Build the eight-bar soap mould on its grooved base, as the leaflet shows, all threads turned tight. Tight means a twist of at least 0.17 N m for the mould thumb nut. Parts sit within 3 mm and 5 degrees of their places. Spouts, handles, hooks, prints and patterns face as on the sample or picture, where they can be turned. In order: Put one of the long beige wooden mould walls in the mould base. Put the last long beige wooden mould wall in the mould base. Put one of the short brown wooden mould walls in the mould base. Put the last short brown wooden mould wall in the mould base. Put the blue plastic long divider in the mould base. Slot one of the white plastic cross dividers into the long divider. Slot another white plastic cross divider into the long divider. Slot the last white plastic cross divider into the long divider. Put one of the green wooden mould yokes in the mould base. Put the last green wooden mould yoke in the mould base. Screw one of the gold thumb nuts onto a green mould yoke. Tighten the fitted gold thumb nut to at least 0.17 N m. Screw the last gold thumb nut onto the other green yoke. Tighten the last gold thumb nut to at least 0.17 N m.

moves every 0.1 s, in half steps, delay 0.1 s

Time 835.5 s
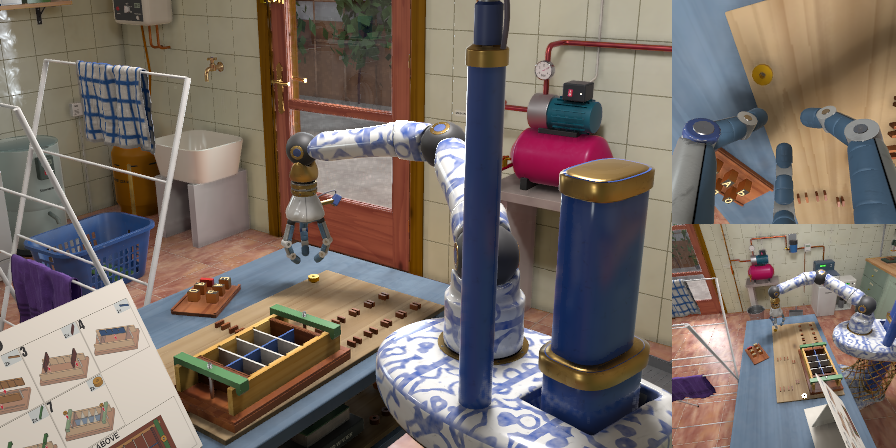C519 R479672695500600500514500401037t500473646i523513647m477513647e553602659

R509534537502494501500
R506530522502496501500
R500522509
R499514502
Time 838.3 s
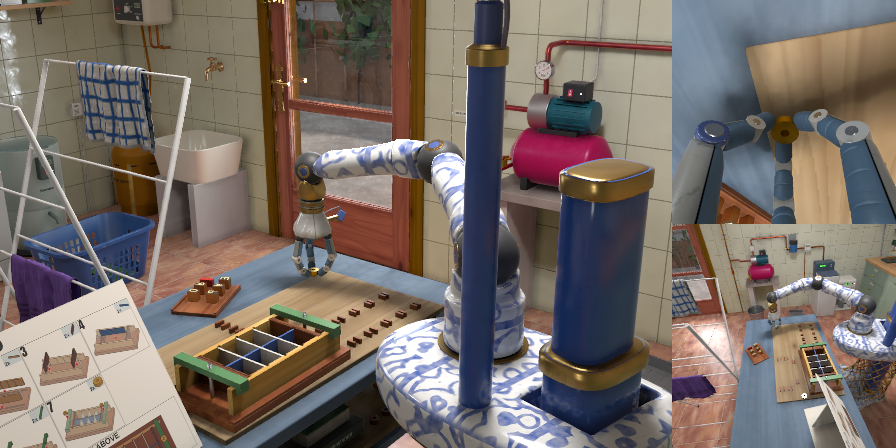C519 R481684704499600501519501402021t500482646i517509646m484509646e551610662

R500490500i488493494
Ri487493494
Rt500509496m513494494
Rt500510495i487492493
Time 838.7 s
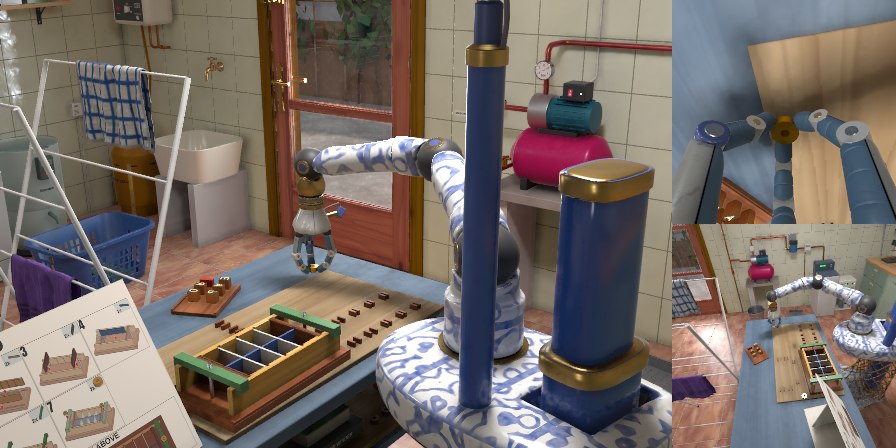C519 R481683704499600501519501402021t500482646i516509646m484509646e551609662

Ri486492493m514494493
R501496494500498500500
R500492484500494500500i486492492m514493492
R499486465500488500500t500510495i485491492
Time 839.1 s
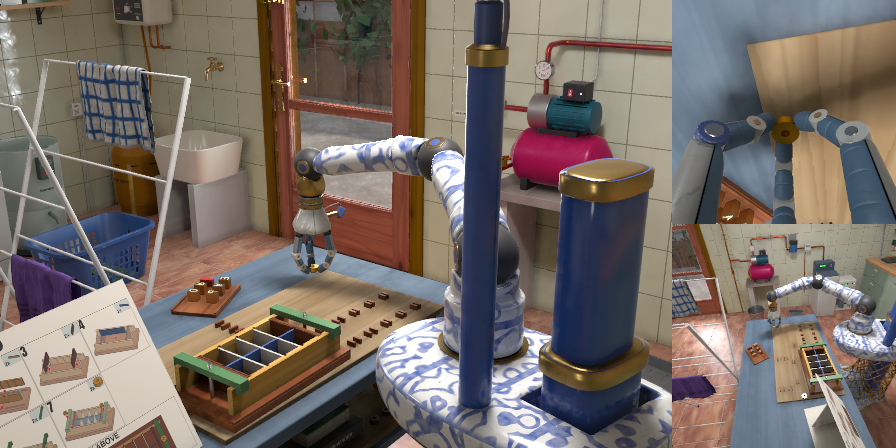C519 R481682703499600501520501402020t500483645i516510646m484509646e551609661

R500482447500482500500m515492492
R498478426500474500500t500511495e528474495
R498474409498470499500
R498472398498466499500
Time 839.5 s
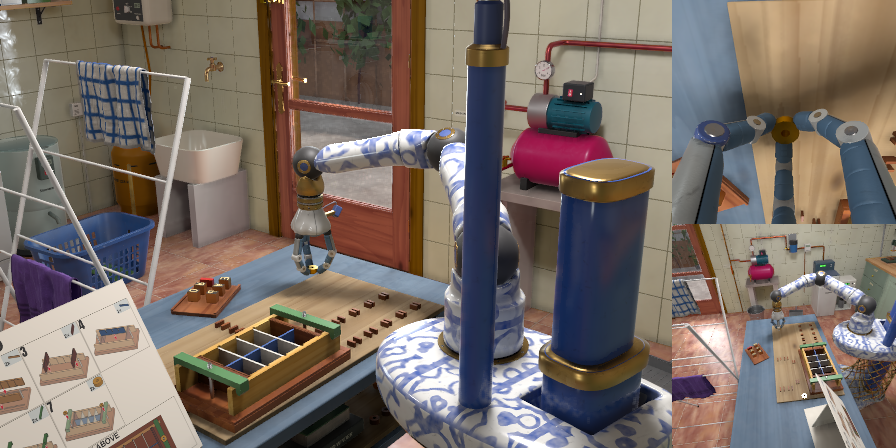C519 R481679691499600501535501406020t500483645i517509646m485509645e556604661

R496472392498462499500
R497472391498462499500e518472489
R498474389497462501500
R498474389497462501500
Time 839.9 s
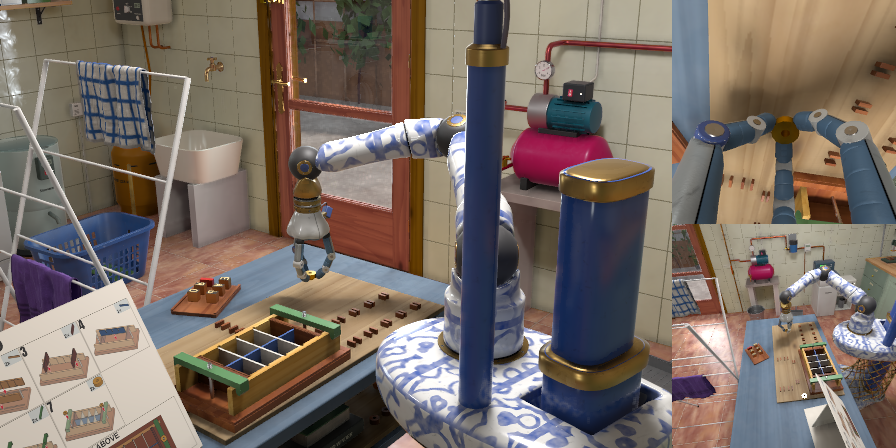C519 R481673668499600501558501418020t500483645i517509646m485509645e561596658

R495474390498462499500
R495472390497464498500e491480491
R496472388496462500500i484491491m515494493e489484491
R496474388497462501500e482486492
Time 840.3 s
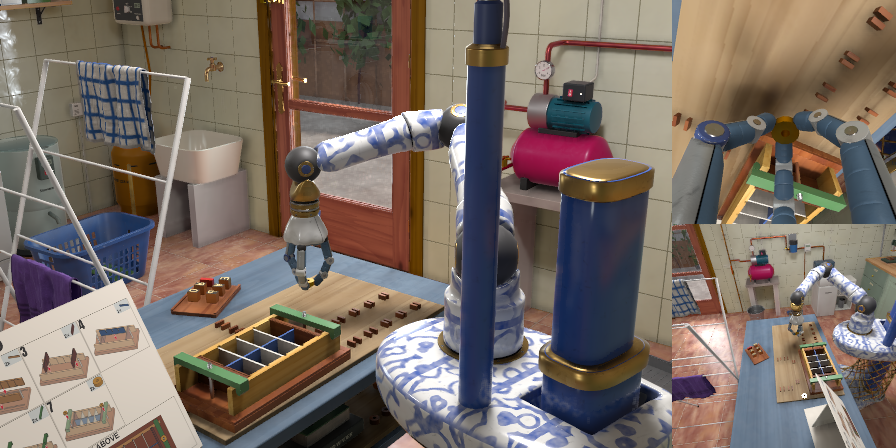C519 R481668645499600501577501437020t500483645i517509646m485509645e561591655

R495476390498462499500
R496482401498466499500
R497490416497472501500
R499500433497478501500
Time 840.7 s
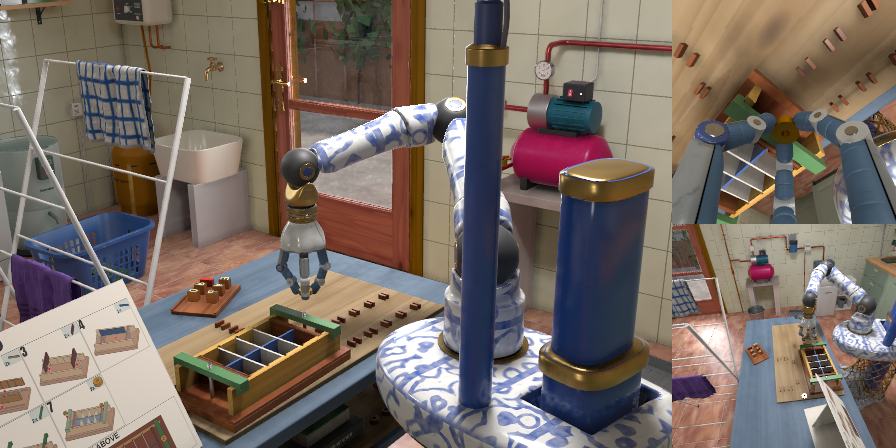C519 R480664624500600500591501458020t500483645i517509646m485509646e556587653

R499506453498484499500
R499508474498490499500
R500510488
hold
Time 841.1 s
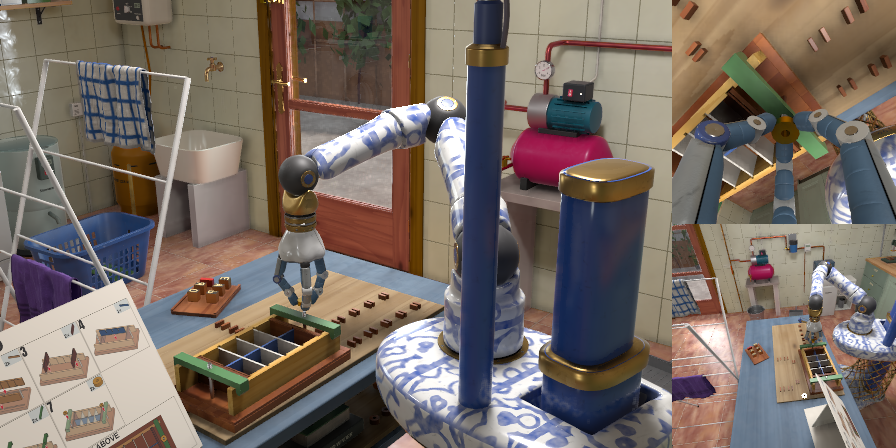C519 R480665615500600500595500468020t500483645i517509646m485509646e552586652

hold
hold
R498502499
R498504499
R497506501
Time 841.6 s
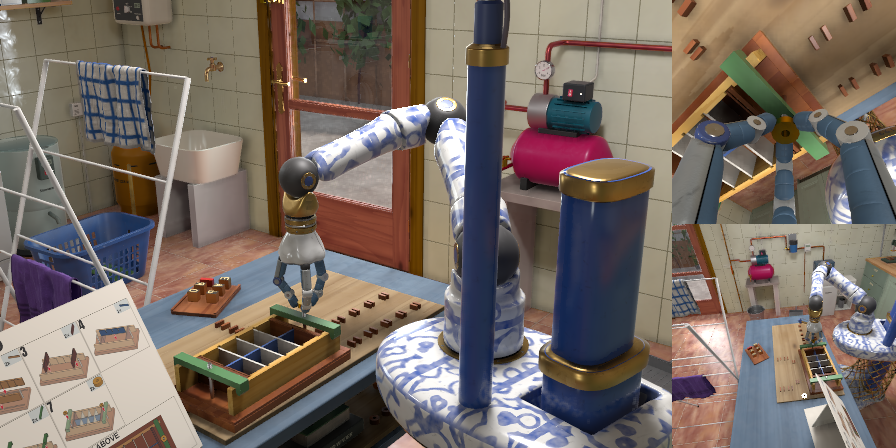C519 R480666615500600499595500468020t500483645i517509646m485509646e551587652

R499506502
R500506500
R500506500
R500506500
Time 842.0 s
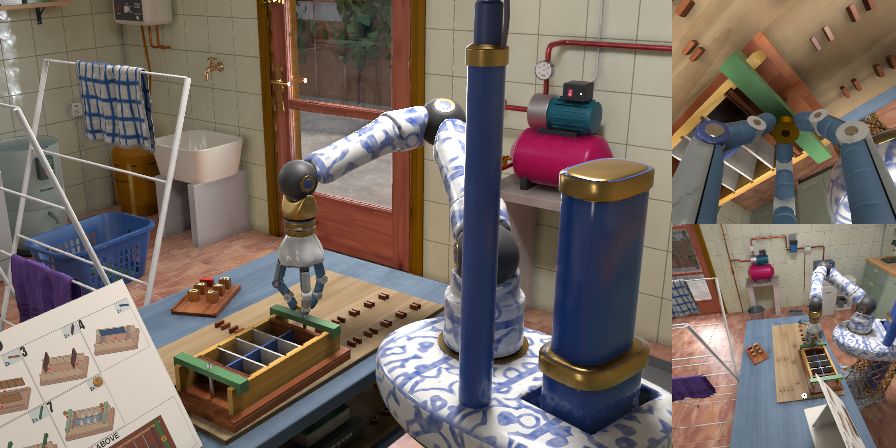C519 R480667615500600499595500468020t500483645i517509646m485509646e551587653

R500506500i483492491
R500504500
R500502500
R500502500
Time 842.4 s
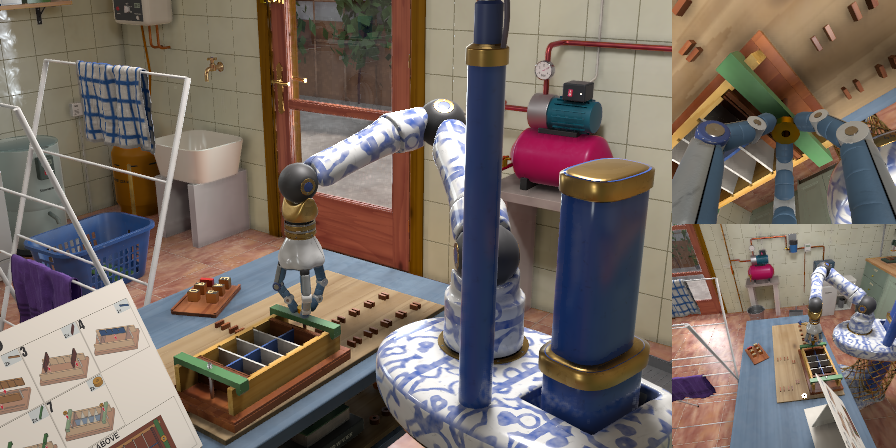C519 R480669615500600499595500468020t500483645i516510646m485509646e550588653

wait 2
R500502500500522500500e500500500
R500502500500548500500
R500500500498578499500
R500500500498600499500
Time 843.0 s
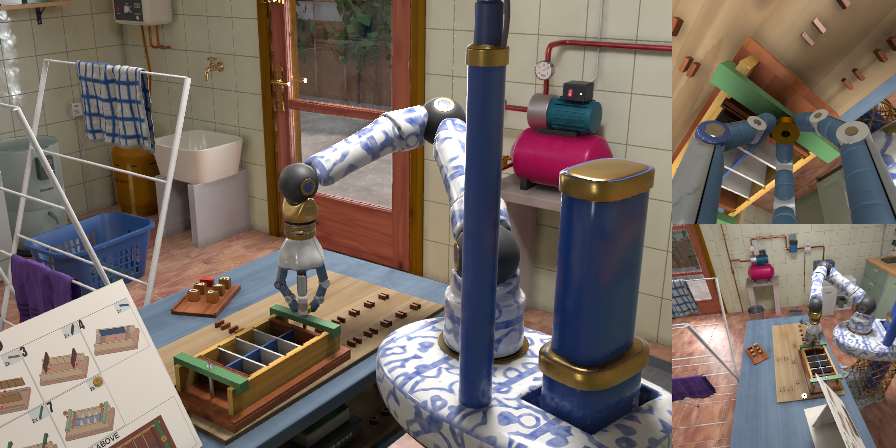C519 R480669615500600499585500448020t500483645i516510646m485509646e550587652

R500500500498612499500
R498500499501612498500e496456466
R498500499501612498500
R499500497498612499500
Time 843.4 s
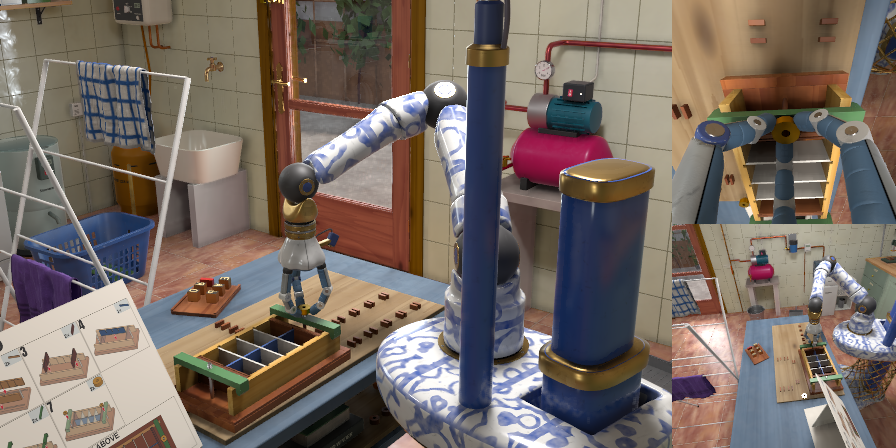C519 R480669615500600500523500403020t500483645i517510646m485509646e550577646

R499498497498612499500
R498498499498610499500e492458457
R499498497500612500500
R499498497500612500500
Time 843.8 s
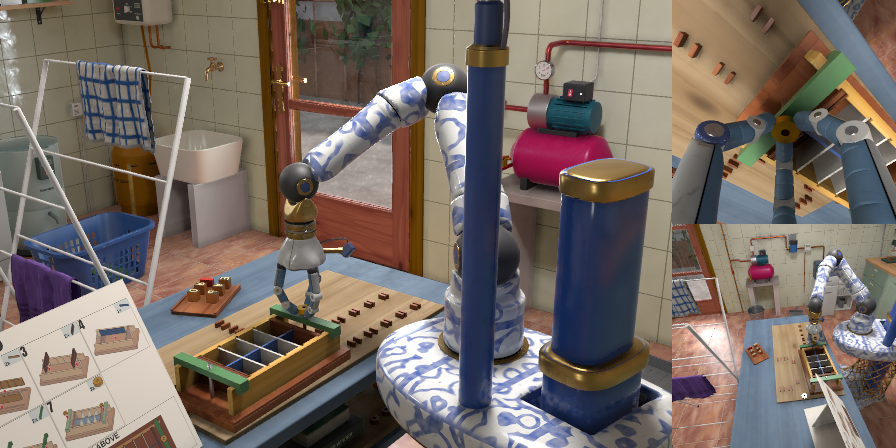C519 R480669616500600499446499416020t500482646i517509646m485509646e549568637

R499498497499612497500e488466452
R498498499498610499500
R498498499498610499500
R497498496500612500500e485472453
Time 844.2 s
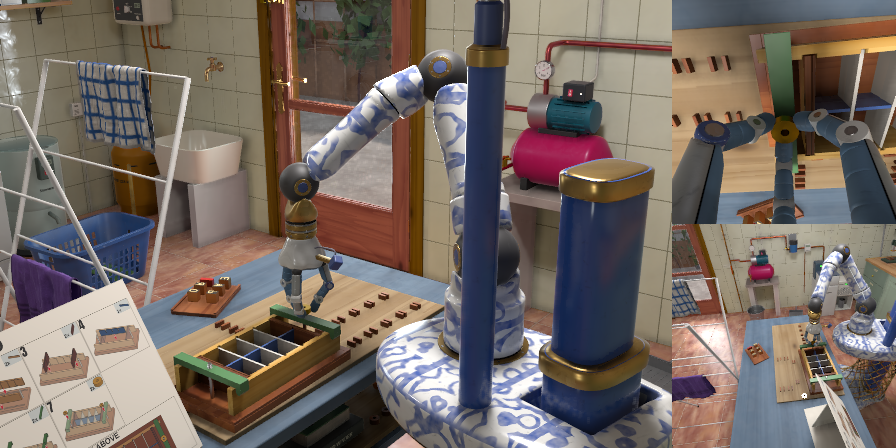C519 R480669616500600499402499481020t500482646i517509646m485509646e547560626

R497498498501612498500
R498498499500612500500
R498498499498612499500t501511495i484493491m514495493
R498498499498612499500
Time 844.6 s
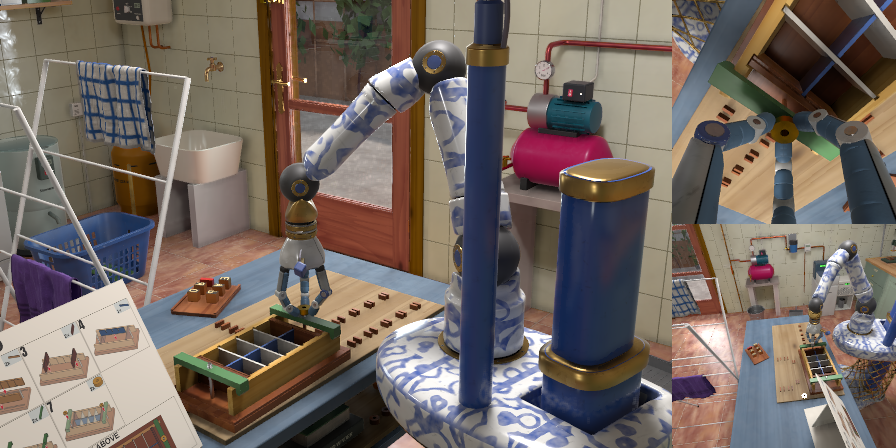C519 R480669615499600500419500558020t500482646i516509646m485508646e544555616

R498498499501612498500e490490469
R498498499501610498500
R498498499500610500500
R500496500500610500500
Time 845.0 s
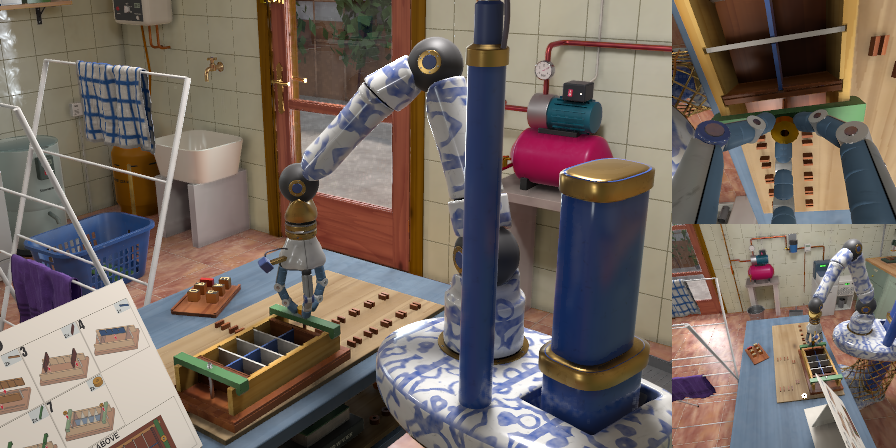C519 R480669615500600499486501599020t500482646i516509646m484509646e541553610

R500496500500612500500
R500498500498608499500
R500496500500590500500
R500496500501566498500
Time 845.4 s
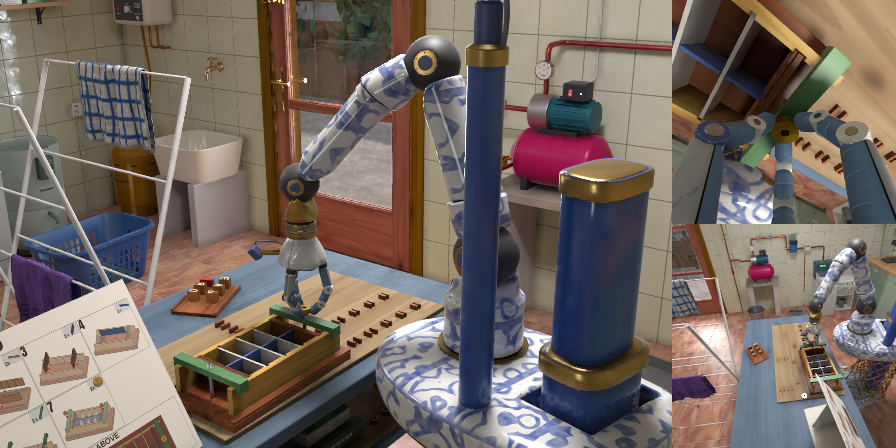C519 R480669615499600499560501580020t500482646i516510646m484509646e540551604

R500496500501536498500
hold
R502496501
hold
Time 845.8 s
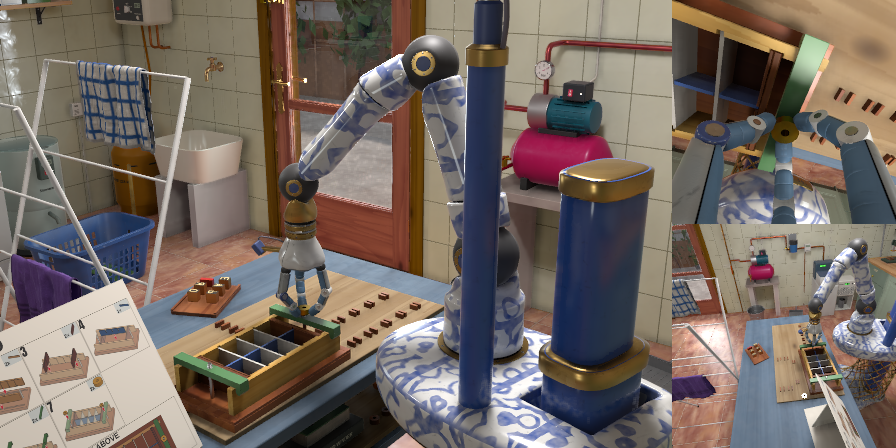C519 R480669615500600499576501565020t500482646i516510646m484509646e539551602

R500500500500500500500
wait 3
Rt501509496i486492493m513496494
Rt500504499i494497498m506498498
Rt500499500i501500500m499500500
Rt500499500i501501500m499501500
Rt500498500i501501500m499501500
Rt500498500i501501500m498501500
Ri502501500m498501500
hold
Rt500498500m498501500
Rt500498500
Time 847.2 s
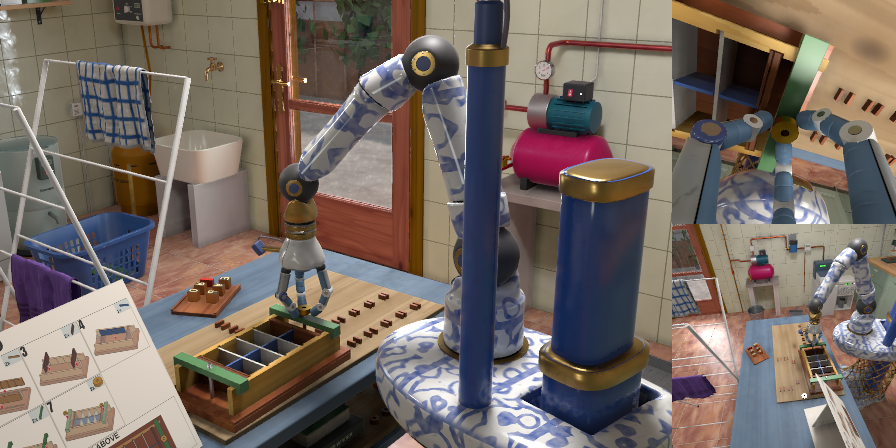C519 R480669615500600499576501565028t500479646i520512646m481511646e539551602

Rt500498500i501500500m499501500
R500498500
R502496501498498499500t500499500
R502498501498482499500
R500500500500460500500
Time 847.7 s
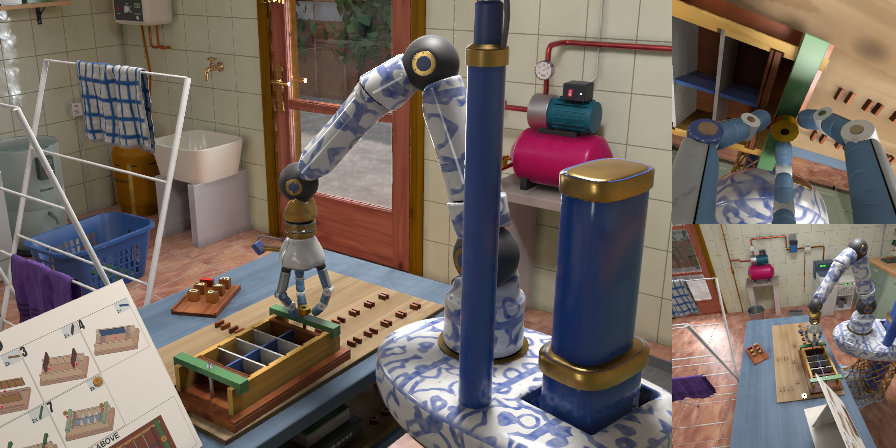C519 R480668615500600499575501566031t500476646i520512646m480512646e539551602

R500500500500432500500
R500498500499410502500
R499498502499398502500
R500500500499394502500
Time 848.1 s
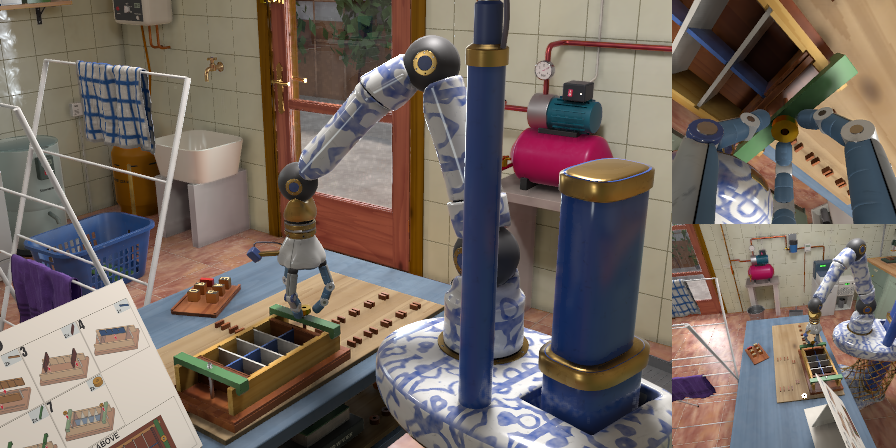C519 R480668615500600499532501595031t500476646i520512646m480512646e539551604

R500500500499392502500e510506526
R500500500499392502500
R499500502499394502500
R500500500499394502500
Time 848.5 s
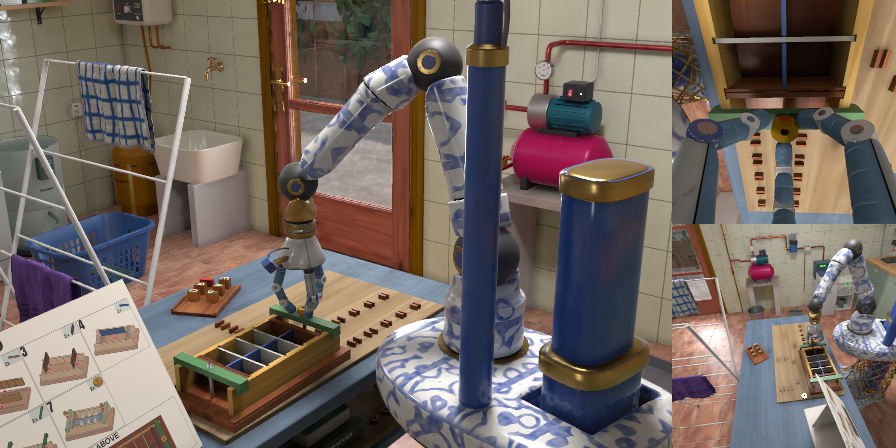C519 R480668615501600499456501590031t500476646i520512646m480512646e541553609

R500498500499394502500e513512535
R500498500499394502500
R499500502499394502500
R500500500499394502500e513518542
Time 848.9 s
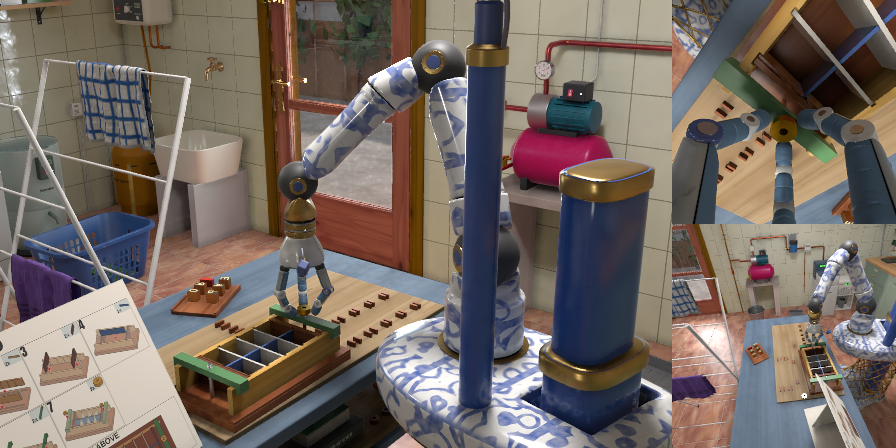C519 R480668615500600499406501534031t500476646i520512646m480512646e544555615

R500500500499394502500
R500500500499392502500
R500500500501392503500e514528549
R500500500501394503500
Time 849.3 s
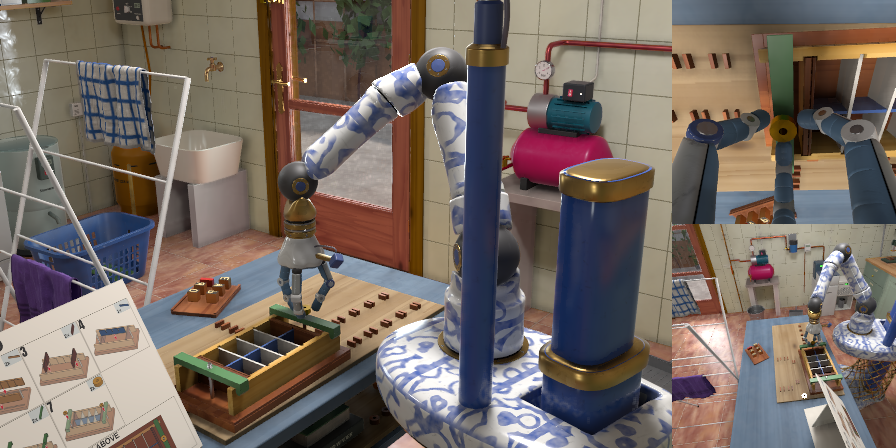C519 R480668615500600499409500458031t500476646i520512646m480512646e546559624

R500500500499394502500
R500500500499394502500
R500500500499394502500e509542549
R500500500502394501500
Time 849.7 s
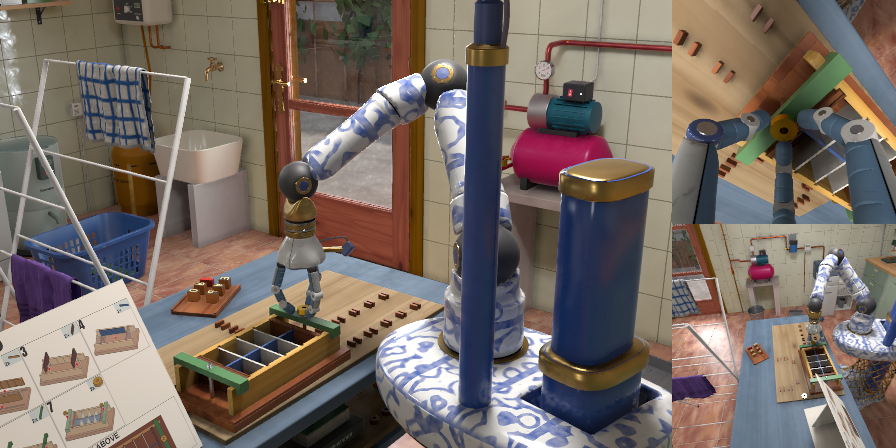C519 R480668615500600498464498407031t500476646i520512646m480512646e549566635

R500500500501394503500
R501502498499394502500e505548544
R500502500499394502500
R500500500499394502500
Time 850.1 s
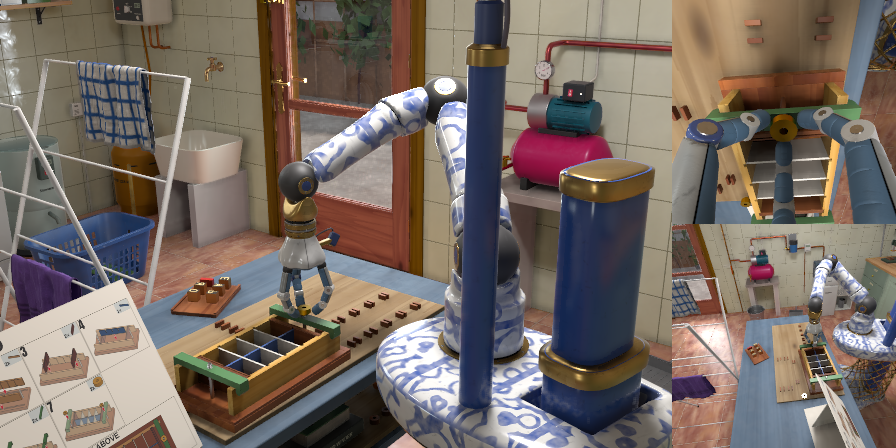C519 R480668615500600498539498408031t500476646i520512646m480512646e550575644

R501500498501392503500
R501500498501392503500e499548531
R500500500500394500500
R500500500500396500500t500501500i499500500m501499500
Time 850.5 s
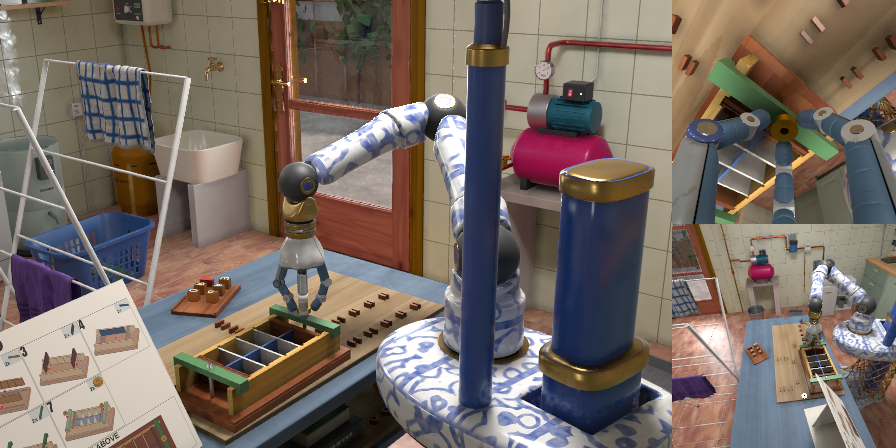C519 R480668615500600499593499462031t500476646i520512646m480512646e551585651

R500500500499410502500t500504500i496498500m504498500
R500500500499432502500e500530516
R500500500500460500500t500504500i496498500m504498500
Rt500501500i499499499m502499499
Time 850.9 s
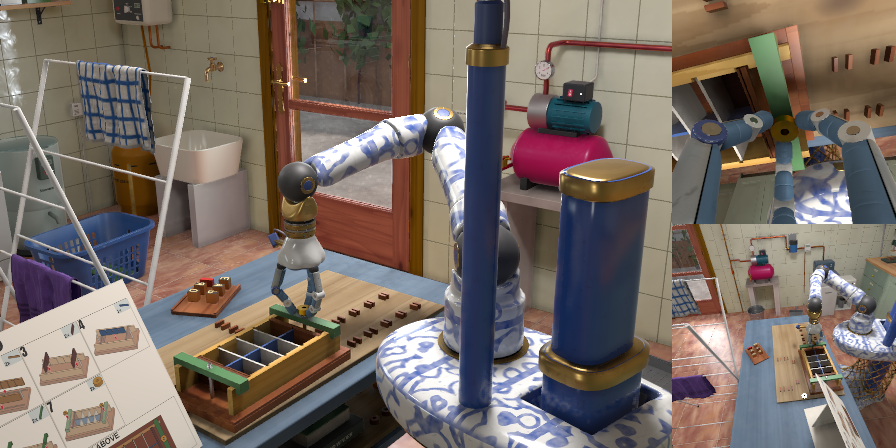C519 R480668615501600498598500519025t500480646i518511647m482510647e550592655

Rt500504498i494496497m507496497
Rt500508496i488492493m512493493
Rt500511494i484490491m516491491
Rt500508497i488493494m512493494
Rt500507497
R500498500500518500500
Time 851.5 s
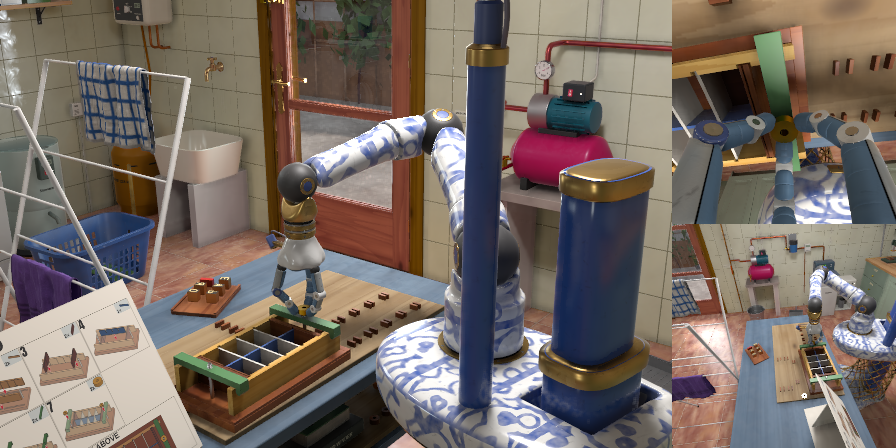C519 R480669615501600499598499522021t500482645i516510646m484509646e550593656

R500498500500540500500
R500498500500568500500
R500498500500592500500m511493494e504466481
R498498499501602498500t500509496i487492493m513492493
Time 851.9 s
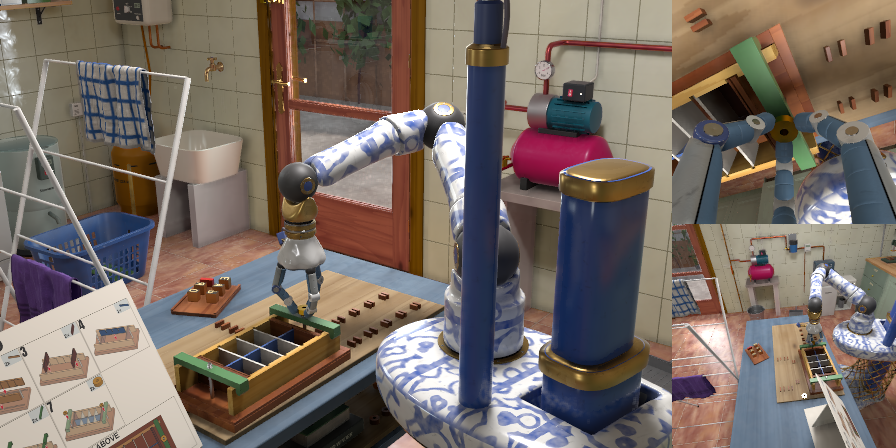C519 R480668615500600498599499486021t500482645i516510646m484509646e550589654

R500498500501606498500t500510495i485491492m514491492
R500498500501608498500t500512494i484490490m516490490e500456470
R500498500501608498500
R499498502501606498500i484490491
